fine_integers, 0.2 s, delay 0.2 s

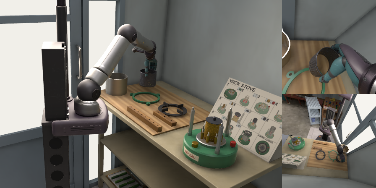R 487 518 153, 0 0 -100, 38 93 0, 96, tips 15 -16 121, 21 111 121, 4 108 125, -12 104 122, -28 102 104. Base. Camera -28 -1377 776, 23 90 -37, 97 -22 6
48741,51797,15304,6035,30829,20,9600,1511,-1550,12060,2133,11064,12126,373,10784,12490,-1246,10405,12198,-2826,10159,10380,0,0,0

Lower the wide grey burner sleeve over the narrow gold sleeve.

50458,40098,18283,8344,30276,-30,9469,1153,-484,12267,2040,9686,12549,472,9484,12690,-1259,10078,12235,-2825,10184,10414,-5,4,1
